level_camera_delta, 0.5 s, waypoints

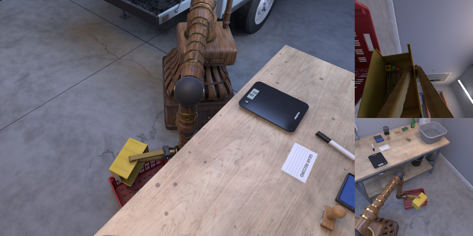R -246 1236 678, -97 -6 -24, 8 -99 -8, 2. Camera 1587, 1 78 63, 100 -1 0

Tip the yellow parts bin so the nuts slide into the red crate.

R520491456524486517498
